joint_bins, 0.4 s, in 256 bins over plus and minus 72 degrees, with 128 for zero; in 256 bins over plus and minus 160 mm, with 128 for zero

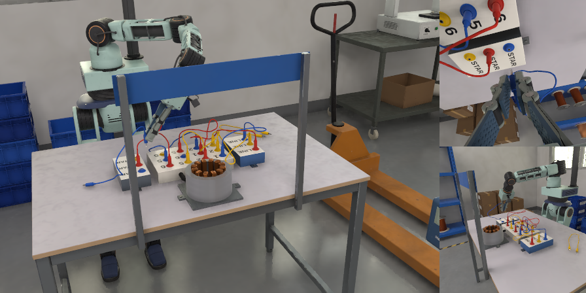R joints -56 86 -81 74 49 74 78, 601 50 974, 0 -57 -82, 100 3 -2, 11. Torso joints 451. Base. Camera 1983 -203 1546, -86 31 -41, 35 94 -3

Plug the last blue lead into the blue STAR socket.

128 129 129 127 128 127 130 0 128 128 128 128
